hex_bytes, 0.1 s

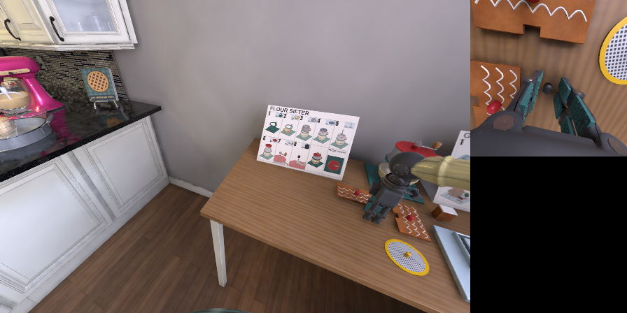R 519 558 408, 0 100 0, -55 0 -83, 32. Base. Camera 1398, 0 58 81, 100 0 0

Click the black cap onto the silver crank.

7FB804805800800800FF9800800800
